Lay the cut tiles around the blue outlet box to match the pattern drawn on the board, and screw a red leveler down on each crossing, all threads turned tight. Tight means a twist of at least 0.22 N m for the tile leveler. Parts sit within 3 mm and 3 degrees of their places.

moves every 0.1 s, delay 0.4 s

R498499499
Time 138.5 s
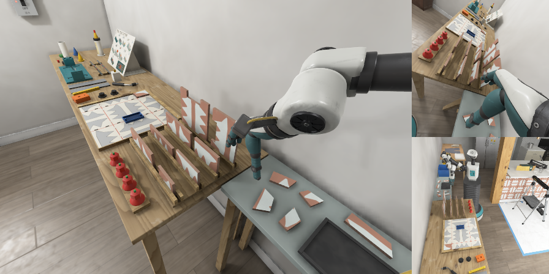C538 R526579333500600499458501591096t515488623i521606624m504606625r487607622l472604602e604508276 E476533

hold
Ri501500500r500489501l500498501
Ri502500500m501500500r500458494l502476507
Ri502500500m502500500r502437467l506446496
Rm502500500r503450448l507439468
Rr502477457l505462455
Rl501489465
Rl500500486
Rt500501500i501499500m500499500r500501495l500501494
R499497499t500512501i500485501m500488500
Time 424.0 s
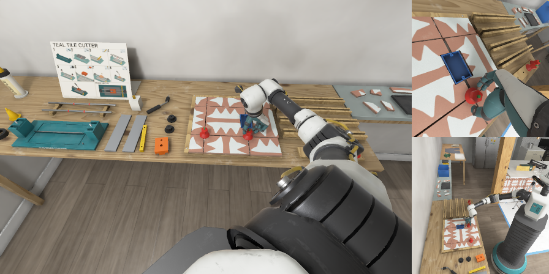C550 R550660395475596488587528542047t514515624i523578625m506576625r490541562l479539557e577592319 E460550

R500493499
Rr500499501
Rr500499501
hold
B503497499
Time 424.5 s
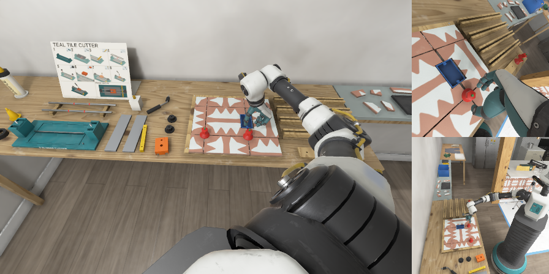C550 R550648395474596492592527528044t515517624i524576625m506576625r490541565l479539559e578586322 E460550

B511487495
B521475489
B528466485
B531463485
B527468487
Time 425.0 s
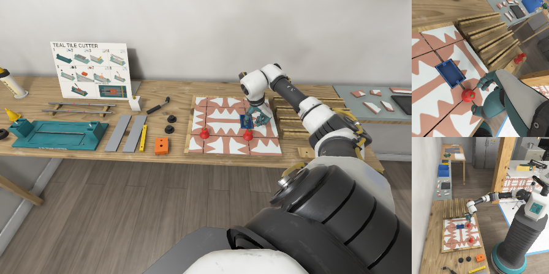C550 R550647395474596492592527528044t515517624i524576625m506576625r490540566l479539559e578586322 E460550

B518478491
hold
hold
hold
hold
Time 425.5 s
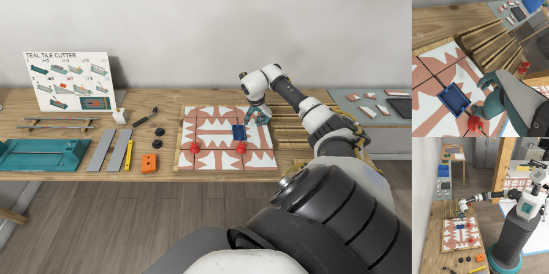C551 R550649394473596491592528528044t515517624i524576625m506576625r490540566l479539559e577586317 E460550

hold
hold
hold
hold
hold
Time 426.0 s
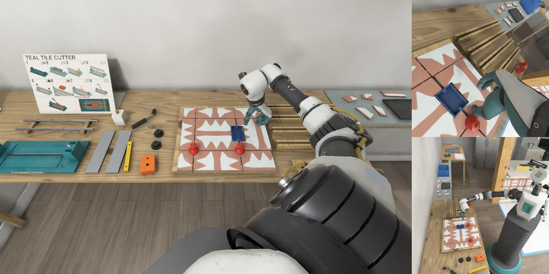C550 R550647396474596492592527528044t515517624i524576625m506576625r490540566l479539559e579586324 E460550

hold
hold
R508505499499503501500m500499500
R518512499499507502500t501508499i500496499m500496499r500500499l500500499
R530518498499511503500t500504500i500496500m500496500r500501500l500500501
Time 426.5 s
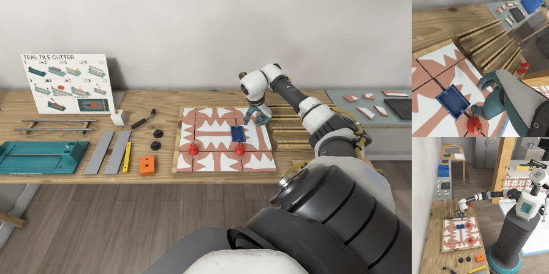C550 R550648395474596492592528528044t515517624i524576625m506576625r490540566l479539559e578586322 E460550

R537521497499514504500t501510499i500495500m500495499r500500499l500500499
R539520496500514503500t500500501i500499501m500499501r500500501l500500501
R535518496500513502500t501508499i500496499m500496499r500500499l500500499
R526517497500510501500t500496501i500501500m500501501r500500501l500500501
R514517498500506501500m500501500
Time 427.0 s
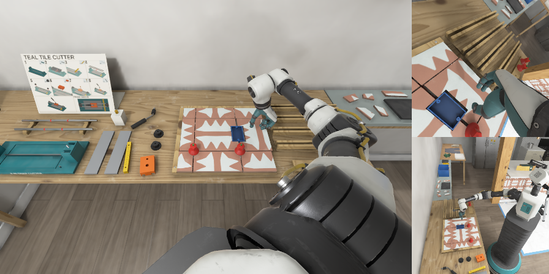C550 R558654395470595494593531517036t515522624i524573625m506573625r490540566l479539559e580586321 E460550

R505519498
R500518498
R497512499
R496506499r500500499
R495501499
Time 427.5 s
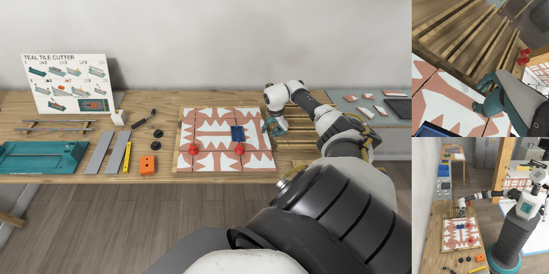C550 R571664394466594499594534501035t515522625i524572625m506572625r490540566l479539560e582585319 E460550

R494499499
R493498499
R493498499
R493498499
R493498499i500499500
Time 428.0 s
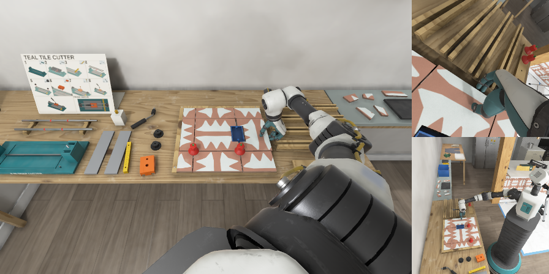C550 R570669394466594499594534501036t515521625i524572625m506572625r490540566l479539560e579589319 E460550

hold
Ri500498500
Rm500496500
hold
Ri500498500m500495499
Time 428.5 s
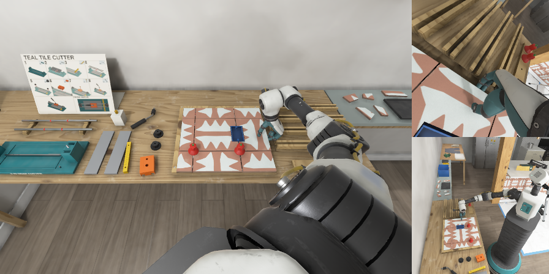C550 R568669394466594499594534501038t515521625i524574626m506575626r490540566l479539560e578590319 E460550

hold
R501495500i500497499m500494498
R506489500m500493498
R508477499
R505467498i500501500m500502500
R490467493500502500500t500498500i500504501m500505501
R469476485498503500500m500505501
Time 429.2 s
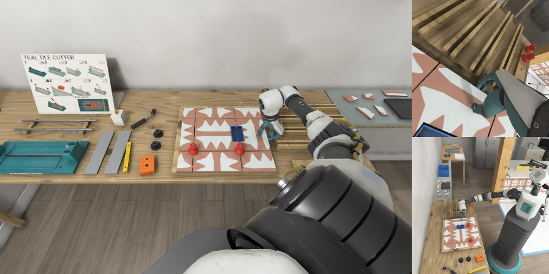C550 R568668394466594499594534501036t515521625i524572625m506572625r490540566l479539560e578590319 E460550

R451484475498505499500
R443485470498506498500
R443484466499506497500
R447482465501506496500
R460492470502506496500
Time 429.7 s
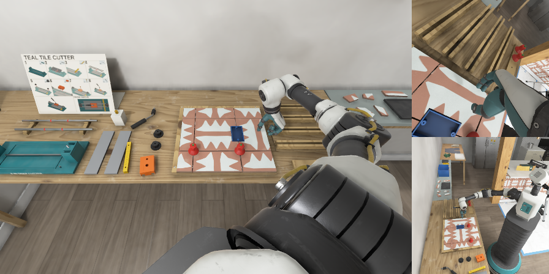C550 R563656391466594499594534498040t515519625i524574626m506574625r490540566l479539560e584582319 E460550

R476509480
R489522490500502499500
R496523497
R499520499
R499517499t500503500i500497500m500499500
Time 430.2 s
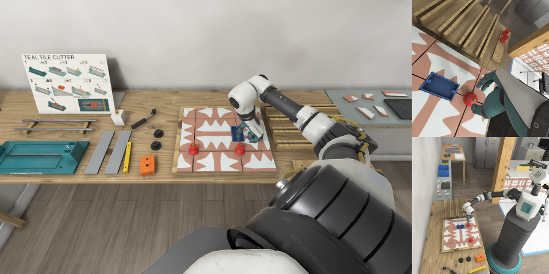C550 R540651375472596503595528489040t515519625i524574626m506574625r490540566l479539560e581589318 E460550

R499513499t500507500i500494500m500495500
R499506499i500493500
R500501500t500506500i500493500m500495500
Rt500500499i500493500m500495500
Ri500496499m500495500
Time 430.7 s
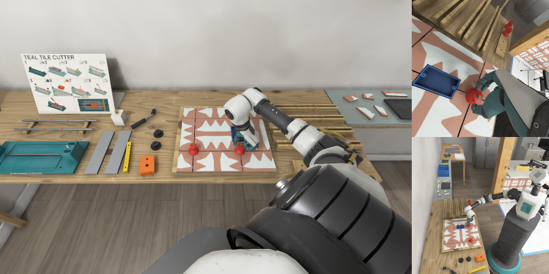C550 R538662373473596503595527488038t515521625i524573626m506574625r490540566l479539560e577597315 E460550

Ri500499499m500495500
Rm500495500
Rt501503500i499497500m500499500
Rt501509499i499495499m500498498r500500499l500500498
Ri499495499r500500497l501500497
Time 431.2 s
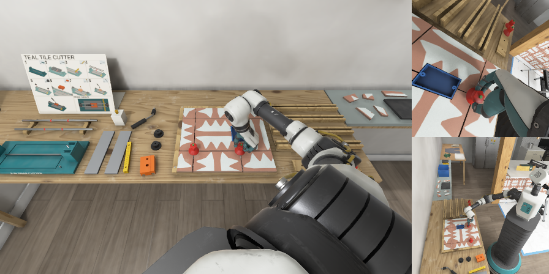C550 R538663374473596503595527488028t515522624i524565626m506565625r490540566l479539560e576598315 E460550

Rt501510498i499495498m500496498
Rt501510498i499494499r500500497l501501497
Rt501511498i499493499m500495499r500500497
Rl500500498
R498499500t502511498i499493498r500500497l500500498
Rm500495498l500500498
Rt502512498r500501497l500501498
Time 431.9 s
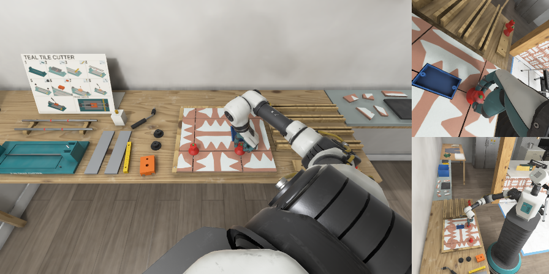C550 R538663374473596503595527488026t514524624i524564625m506564625r490540563l479540557e576598314 E460550

Rt502513497i499492498m500494498l500501498
Rt502514497l500501498
R499499500500501500500t503518495i498489497m499492497r499501499
R499499500500506500500t504528490i498484494m499487494
R498499499500515501500t504530490i497483494m499486494r499501499
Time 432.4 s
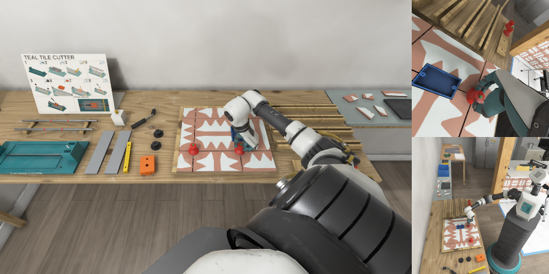C550 R538663374473596503595527488025t514524624i524564626m506564625r491540558l479541553e576599315 E460550

R498499498500530501500t505531489i497482494m500485494r500501499
R498499498500544501500
R497499498500551500500r500501499
R497499498500553500500
R497499499501552500500
R497499499501552500500
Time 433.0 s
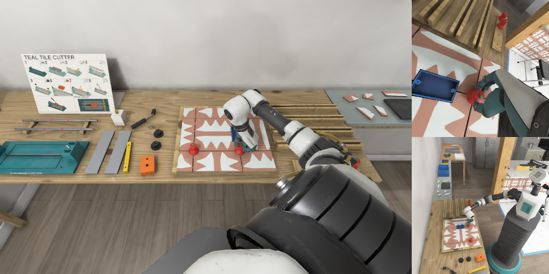C550 R538663374474596509591527469023t513525624i524563626m506563625r490542557l478541551e574599315 E460550

R497499499501553501500
R497499500501553501500
R497499500501553500500
R498499501501552500500
R498499501501545500500t507531489i497482493
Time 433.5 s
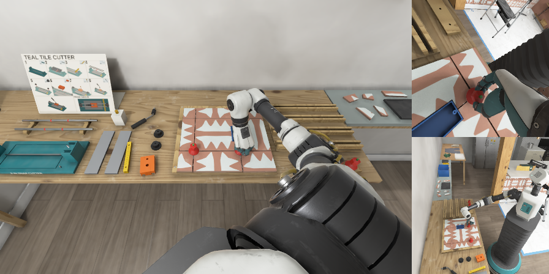C550 R538663373491596525534527410023t513525624i524563626m506563625r490543556l478541551e569600318 E460550

R499499501501537500500
R499499501501528500500t511531489
R499499501502521500500t514531489
R499499501502514500500
R499499501501510500500t518531489m498483493
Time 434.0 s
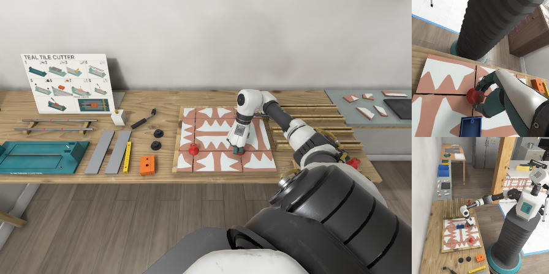C550 R537663373514596523454527415023t510525624i524562626m507564625r490543556l478541551e572598318 E460550

R499499501501508500500
R499499501501507500500t519532489m498482493
R499499501502507500500t520532489
R499499501502507500500t521532488
R499499501501507499500
